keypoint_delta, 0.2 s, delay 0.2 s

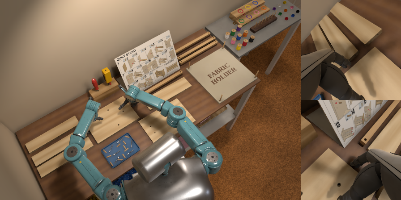R -181 1512 850, -57 80 -19, 61 56 56, 96, tips 15 -12 123, 21 101 126, 4 107 125. L -377 1523 724, 27 94 20, 77 -34 54, 96, tips 16 12 123, 21 -103 125, 4 -106 126. Base. Camera 2397, -2 86 51, 100 2 0

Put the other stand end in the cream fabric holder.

R497518497t500500500i500504498m500500500 L504518502499501501499501501t500500500i500497499m500500500 B500500500
